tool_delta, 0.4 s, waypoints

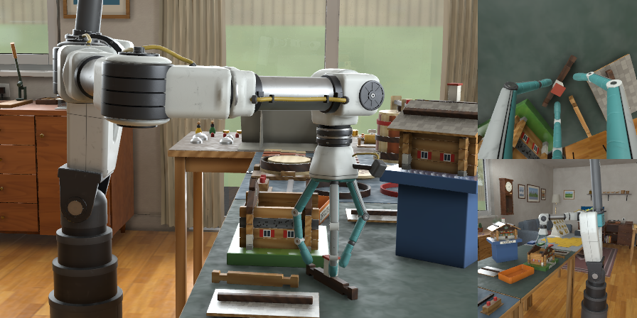R 162 382 1246, 1 100 -2, -91 0 -42, 60, tips 0 -20 200, 39 22 199, -39 23 199. Base. Camera 425, 0 16 99, 100 -1 0

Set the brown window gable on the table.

R449504432500500511499t500500499i500500500m500500500 B500500500
